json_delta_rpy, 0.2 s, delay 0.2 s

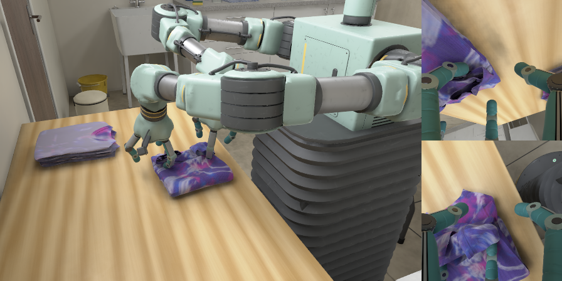R 340 -121 53, -1 -34 -94, -50 82 -29, 74, tips 0 -46 147, 39 23 147, -39 23 147. L 506 -121 51, 0 -34 -94, 100 0 0, 74, tips 0 45 147, 39 -23 147, -40 -23 147. Base. Camera 637 631 509, -32 -81 -49, -93 36 0

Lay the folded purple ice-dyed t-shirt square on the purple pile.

{"right": {"position": {"x": -0.4, "y": -5.0, "z": 6.9}}, "left": {"position": {"x": -0.4, "y": -5.3, "z": 7.2}}}
